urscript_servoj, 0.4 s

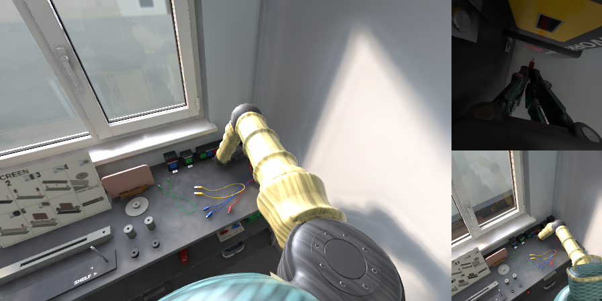R joints 87 37 12 62 -120 -84 64, 683 -844 49, -15 -99 -5, -2 -4 100, 7. Torso joints 747. Camera 111 -61 844, 54 -53 -66, -70 -72 0
servoj([1.5114, 0.6519, 0.2176, 1.0880, -2.0861, -1.4685, 1.1153])
rq_move(239)
set_torso([0.747])

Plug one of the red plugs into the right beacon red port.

servoj([1.4989, 0.6456, 0.2161, 1.0679, -2.0837, -1.4597, 1.0970])
rq_move(255)
